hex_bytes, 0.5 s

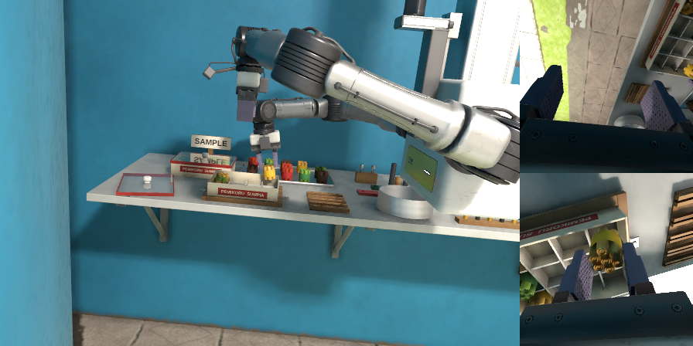R 53 308 1360, 21 98 -1, 98 -21 -5, 39. L -24 120 1071, 0 100 0, 4 0 100, 94. Base. Camera 407, 2 24 97, 100 -8 0

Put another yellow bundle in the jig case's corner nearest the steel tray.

8007AB9A18008008009CF800800800800800800000800800800
